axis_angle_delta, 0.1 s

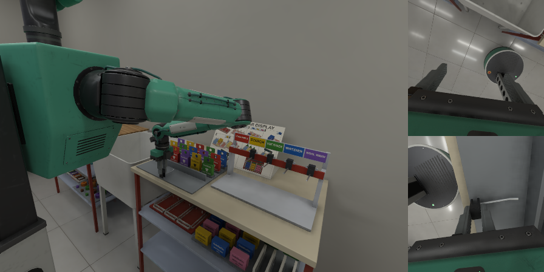R 430 -98 45, 0 0 -100, 98 -22 0, 18. L 401 502 375, 0 0 -100, 0 -100 0, 110. Base. Camera -276 -592 481, 89 35 -28, 38 -92 6

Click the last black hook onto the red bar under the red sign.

right position: 0.0 0.0 1.1; rotation: 0.78 -0.62 -0.01 0.1; gripper: 0.0
left position: 0.0 0.0 0.0
base: 0.0 0.0 0.0
